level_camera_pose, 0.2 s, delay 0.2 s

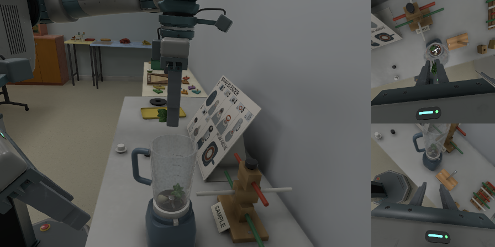R -156 277 276, 34 87 37, 73 0 -68, 44. L -14 207 478, -1 100 1, -2 1 -100, 19. Base. Camera 550, 3 42 91, 100 -6 0
R461569319534587537573500432044 L496552370499600501498501400019 B500500500

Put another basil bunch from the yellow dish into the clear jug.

L497574365500600500498500400018
